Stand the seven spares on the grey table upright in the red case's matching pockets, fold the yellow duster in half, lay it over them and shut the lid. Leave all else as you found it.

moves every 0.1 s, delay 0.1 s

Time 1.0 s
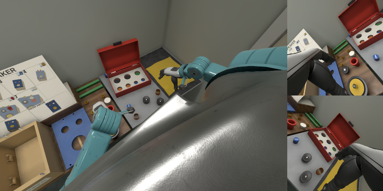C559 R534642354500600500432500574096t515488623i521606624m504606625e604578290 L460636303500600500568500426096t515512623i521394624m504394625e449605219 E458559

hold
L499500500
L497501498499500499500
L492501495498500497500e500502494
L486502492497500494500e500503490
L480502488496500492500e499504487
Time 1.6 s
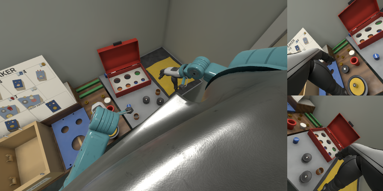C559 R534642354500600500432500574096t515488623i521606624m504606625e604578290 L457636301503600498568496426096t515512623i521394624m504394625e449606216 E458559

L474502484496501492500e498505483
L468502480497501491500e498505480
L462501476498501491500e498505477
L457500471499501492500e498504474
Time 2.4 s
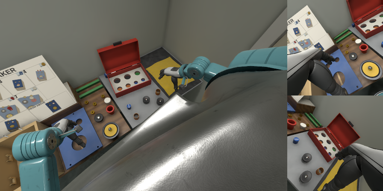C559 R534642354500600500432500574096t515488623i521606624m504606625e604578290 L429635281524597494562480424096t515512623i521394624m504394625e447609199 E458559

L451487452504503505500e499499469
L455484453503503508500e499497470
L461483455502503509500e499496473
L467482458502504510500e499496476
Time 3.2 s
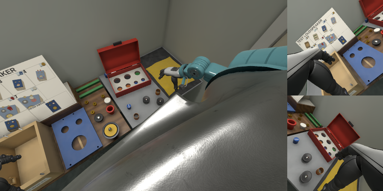C559 R534642354500600500432500574096t515488623i521606624m504606625e604578290 L396623246504600501556498417096t515512623i521394624m504394625e447607176 E458559

L496496493e500499496
Le500500499
L499500500500500500500
hold
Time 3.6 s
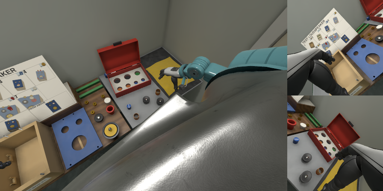C559 R534642354500600500432500574096t515488623i521606624m504606625e604578290 L393620242500600500555500417096t515512623i521394624m504394625e447606174 E458559

L500500500
R499500499t500502501i500498501m500497500
R491499497t500508501i500492501m500492500
R482499493t500511501i500489501m500488500
R470498489500501500500t500512500i500487500m500488500
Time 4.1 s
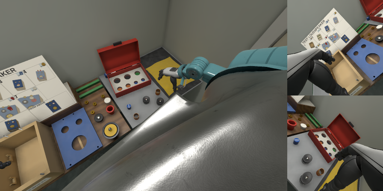C559 R531642353500600500432500574088t515495624i521597626m504599625e602581290 L393620242500600500555500417096t515512623i521394624m504394625e447606174 E458559

R461497485t500512500i500489500m500488500
R456496484t500510501i500495501m500497500
R454496483500501500500t500503500i500499500m500499500
R453496482t500504500i500498500m500499500
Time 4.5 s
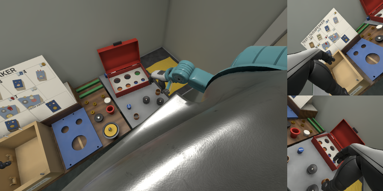C559 R513641346500600500433500575067t515507625i521589626m504590625e591592290 L393620242500600500555500417096t515512623i521394624m504394625e447606174 E458559

R452496482t501517498i500489499m500493499
R453497482500501500500t500499500i500500499m500498500
R453497483t500496500i500502500m500499500
R456497484500501501500
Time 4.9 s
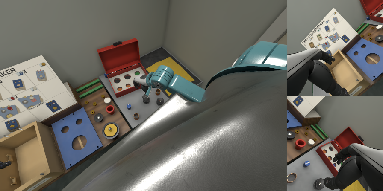C559 R496639340501600500434500575057t516513624i521584625m504586625e578600289 L393620242500600500555500417096t515512623i521394624m504394625e447606174 E458559

R460496485
R469497488
R479499492t500499500
R490500496
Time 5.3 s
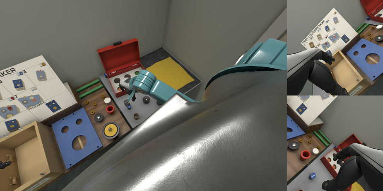C559 R481638334500600500435500576064t515508624i521587626m504587625e563606288 L393620242500600500555500417096t515512623i521394624m504394625e447606174 E458559

hold
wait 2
R500500500
R500501500 L500501500
R500505500e497506497 L500505500e495502494
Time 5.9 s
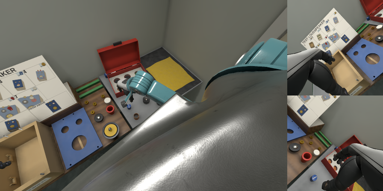C559 R479638333500600500435500576065t515507624i521587626m504587625e561607288 L393620242500600500555500417096t515512623i521394624m504394625e447606174 E458559

R500513500499501500500e496515494 L500513500e490508487
R500521500e496522493 L500521500e488513485
R500526500e496524493 L500526500e490515485
R500527500e497524493 L500527500e491515486
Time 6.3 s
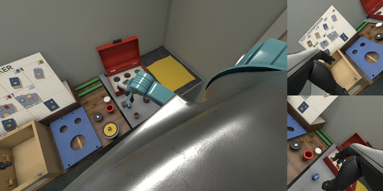C559 R480639333500600499435500576065t515507624i521587626m504587625e560606285 L394621241500600500555500417096t515512623i521394624m504394625e444603169 E458559

R500525500e497523494 L500525500e491515488
R500521500e497522495 L500521500e491515491
R500519500e497522496 L500519500e490514491
R500514500e496522497 L500514500e487513491
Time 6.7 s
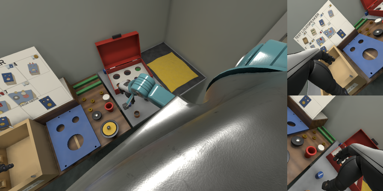C559 R481640331500600499435500576065t515507624i521587626m504587625e560607281 L395622240500600500555500417096t515512623i521394624m504394625e442600163 E458559

Re496514497 Le488506492
hold
hold
hold
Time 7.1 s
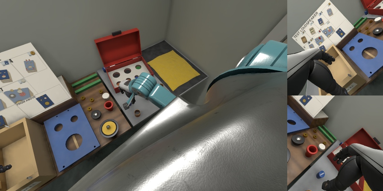C559 R481637331500600500435500576065t515507624i521587626m504587625e559608279 L396620239500600500555500417096t515512623i521394624m504394625e438599159 E458559

hold
L500501500
B501498498
B504491493
B508481487
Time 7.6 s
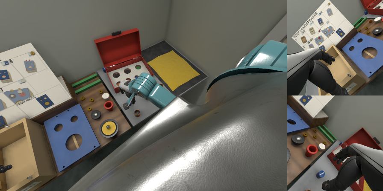C559 R481638331500600500435500576065t515507624i521587626m504587625e560608281 L396620240500600500555500417096t515512623i521394624m504394625e439599161 E458559

B512471480
R501501502500500500500 B515462473
B518455467
B521449463
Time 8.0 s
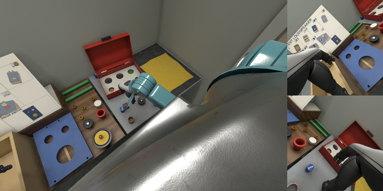C559 R481638331500600500436500576065t515507624i521587626m504587625e559608280 L396620239500600500555500417096t515512623i521394624m504394625e439599159 E458559

B522444459
B523440457
B524439456
B524439456
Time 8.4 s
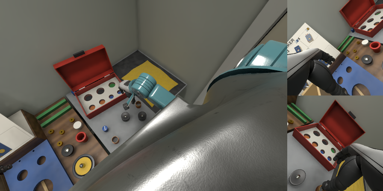C559 R481638331500600500435500576065t515507624i521587626m504587625e560608279 L396620239500600500555500417096t515512623i521394624m504394625e439599159 E458559

B523441457
B521444459
B519449463
B517456468
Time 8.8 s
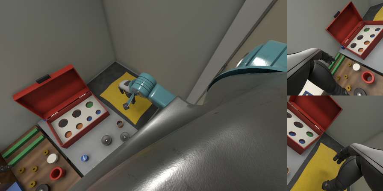C559 R481638330500600500435500576065t515507624i521587626m504587625e559608279 L396620239500600500555500417096t515512623i521394624m504394625e438599159 E458559

R500500499 B515464474
B512473480
B508482486
B504491493
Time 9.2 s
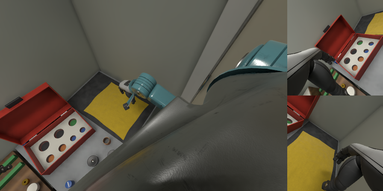C559 R481638330500600499435500576065t515507624i521587626m504587625e559608279 L396620239500600500555500417096t515512623i521394624m504394625e438599159 E458559

hold
hold
hold
hold
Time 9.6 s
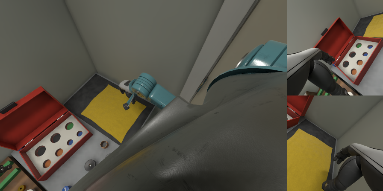C559 R481638331500600500435500576065t515507624i521587626m504587625e560608280 L396620239500600500555500417096t515512623i521394624m504394625e438599159 E458559

hold
hold
hold
E503500
E520498
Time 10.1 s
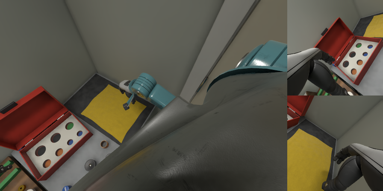C559 R481638331500600500435500576065t515507624i521587626m504587625e559608279 L396620239500600500555500417096t515512623i521394624m504394625e438599159 E458559

E548495
E582491
E611488
E633486
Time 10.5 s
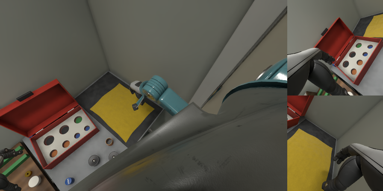C558 R498638332500600500449500586065t515507624i521587626m504587625e566608268 L398621257500600500540500408096t515512623i521394624m504394625e427599171 E468558

E643485
E641486
E627487
E603490
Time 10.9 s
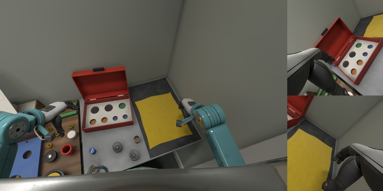C555 R555639316500600500507500600065t515507624i521587626m504587625e575609225 L430622309500600500482500402096t515512623i521394624m504394625e404600222 E502555

E569493
hold
hold
hold
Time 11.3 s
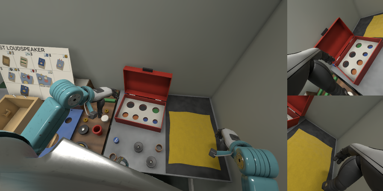C553 R581640291500600500542500591065t515507624i521587626m504587625e568610198 L462622329500600500448500415096t515512623i521394624m504394625e407601257 E523553

hold
hold
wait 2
L506507493500504500500t500495501i500505501m500506500
L514515486500510500500t500489501i500511501m500511500
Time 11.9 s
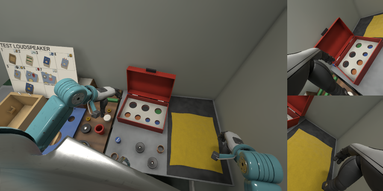C552 R582640289500600500543500590065t515507624i521587626m504587625e567610197 L464623330500600500447500416096t515512623i521394624m504394625e408601258 E524553

L521522479500515500500t500489501i500512501m500512500
L525527474500517500500t500488500i500511500m500512500
L527530472500519500500t500491501i500505501m500503500
L528530471500520500500t500499500i500501500m500501500
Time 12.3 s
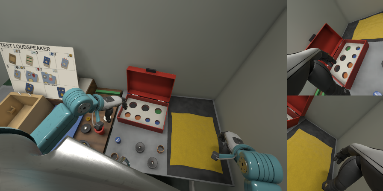C552 R582640289500600500543500590065t515507624i521587626m504587625e567610197 L472631322500600500432500427077t515500624i521408626m504407625e407601254 E524553

L529529471500520499500t500496500i500502500m500502500
L529529471500519499500t500482499i500511500m500507500
L528530472500519499500t500500499i500499500m500502500
L527530472499519500500t500497500i500502500m500503500
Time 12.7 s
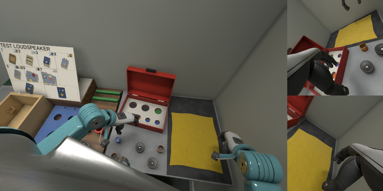C552 R582640289500600500543500590065t515507624i521587626m504587625e567610197 L485645308500600501412500453058t515487625i521415626m504412625e409601253 E524553

L526531474499519500500t500509500i500496499m500499500e511506505
L523532477500517500500
L515536485500511499500
L507537493
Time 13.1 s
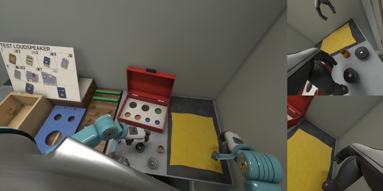C552 R582640289500600500543500590065t515507624i521587626m504587625e567610197 L496659298500600500403500477067t515494625i521412625m504412625e413604255 E524553

L502531498
L500521500
L500511500
hold
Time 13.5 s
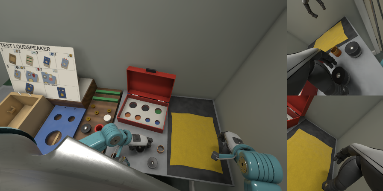C552 R582640289500600500543500590065t515507624i521587626m504587625e567610197 L496670297500600500402500478068t515495625i521412625m504412625e415605255 E524553

hold
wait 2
Lt500497500i500504500m500503500
Lt500492500i500509500m500508500
Lt500488500i500513500m500512500
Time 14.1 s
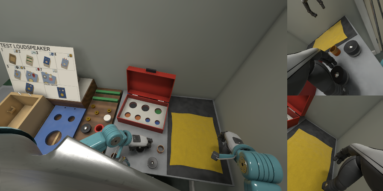C552 R582640289500600500543500590065t515507624i521587626m504587625e567610197 L497671297500600500402500478067t515494625i521412625m504412625e415605255 E524553

Lt500489500i500512500m500512500
Lt500490500i500505500m500505500
Lt500502500i500505500m500505500
Lt500499500i500502500m500501500
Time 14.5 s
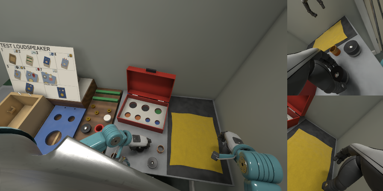C552 R582640289500600500543500590065t515507624i521587626m504587625e567610197 L496671297500600500402500478044t515484625i521425625m504424626e415605255 E524553

Lt500492499i500506499m500503499
Lt501484497i500508498m500503498
Lt501484497
L500499500t501483497i499511498m500507499
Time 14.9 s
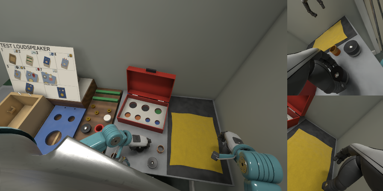C552 R582640289500600500543500590065t515507624i521587626m504587625e567610197 L496671297500600500402500478042t515483624i521426625m504425625e415605255 E524553

L500490500
L500479500t501485497i499512498
L500466501
L499458504
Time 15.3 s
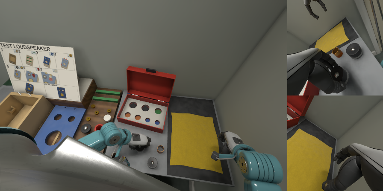C552 R582640289500600500543500590065t515507624i521587626m504587625e567610197 L496663297500600500402500478042t515483624i521427625m504426626e413604255 E524553

L497463518e497499513
L494474534
L492486544500499500500
L490495549
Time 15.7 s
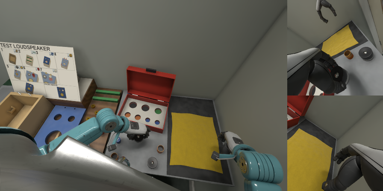C552 R582640289500600500543500590065t515507624i521587626m504587625e567610197 L494651309500600500403500477042t515483624i521427625m504426625e412603264 E524553

L491499550
L491500551
L491500551
L490500551500499500500
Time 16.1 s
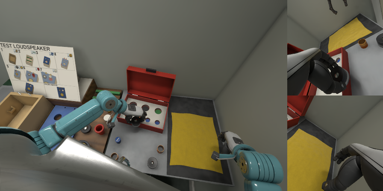C552 R582640289500600500543500590065t515507624i521587626m504587625e567610197 L491651328500600500403500477042t515483624i521427625m504426625e413601275 E524553

L490499551
L490499550e516494529
L490499550
L491502548
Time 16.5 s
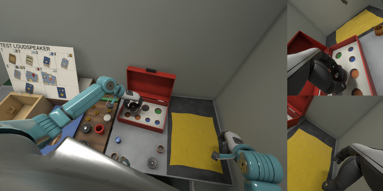C552 R582640289500600500543500590065t515507624i521587626m504587625e567610197 L486651352501600499403500476042t515483624i521427625m504426625e420598291 E524553

L493513538501499501500
L496525524
L498528511
L499522504
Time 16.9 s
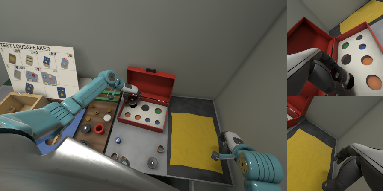C553 R582640289500600500543500590065t515507624i521587626m504587625e567610197 L483658363500600500403500476042t515483624i521427625m504426625e427596298 E524553

L499512500
hold
L500500499
hold
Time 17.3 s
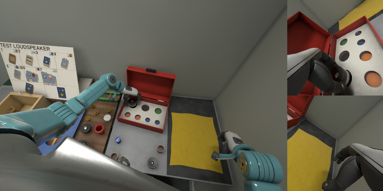C552 R582640289500600500543500590065t515507624i521587626m504587625e567610197 L483662363500600500403500476042t515483624i521427625m504426625e430596299 E524553

hold
L501503500
L502506500
L502508500
L501509500
